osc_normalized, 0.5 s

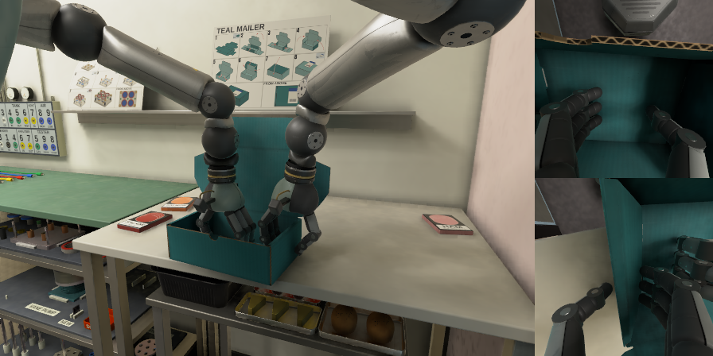R 523 -259 39, 9 16 -98, 8 98 17, 37, tips 0 -26 144, 23 31 146, 0 29 146, -23 28 146. L 506 -116 20, 0 -1 -100, 10 100 -1, 63, tips 0 41 145, 23 -39 146, 0 -40 146, -23 -40 146. Base. Camera -68 -441 315, 91 35 -21, 36 -93 0

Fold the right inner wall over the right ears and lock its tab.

[-0.001, -0.051, -0.025, 0.000, 0.000, 0.000, 0.78, 0.000, 0.046, -0.009, 0.000, -0.037, -0.001, 0.000, -0.031, -0.006, 0.000, -0.038, -0.001, 0.000, 0.000, 0.000, 0.000, 0.000, 0.000, 0.03, 0.000, 0.000, 0.000, 0.000, 0.000, 0.000, 0.000, 0.002, 0.006, 0.000, 0.006, 0.005, 0.000, 0.000, 0.000]
